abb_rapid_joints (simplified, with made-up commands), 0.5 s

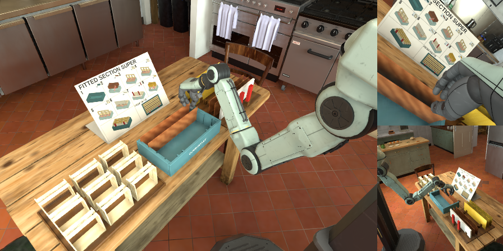R joints -9 21 107 11 -88 -19, 665 143 162, 10 -3 -100, 87 49 7, 14, tips 20 40 149, 31 72 150, 8 73 150, -13 48 80. Torso joints 617. Base. Camera -170 447 871, 68 -25 -69, -32 -95 2
MoveAbsJ [-8.8,20.5,107.3,10.6,-87.8,-18.8], v10, fine, tool0;
g_MoveTo 14.2;
Set_thumb [19.7,39.6,149.1];
Set_index [30.7,72.5,150.4];
Set_middle [7.9,73.4,149.7];
Set_ring [-13.5,48.5,79.9];
Set_torso [617.0];
Set_base [0.0,0.0,0.0];

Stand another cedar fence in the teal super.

MoveAbsJ [4.7,28.5,94.3,20.1,-88.1,-29.9], v300, fine, tool0;
g_MoveTo 14.3;
Set_thumb [19.6,39.7,149.1];
Set_index [30.7,72.4,150.4];
Set_middle [7.8,73.1,149.7];
Set_ring [-13.5,48.5,79.6];
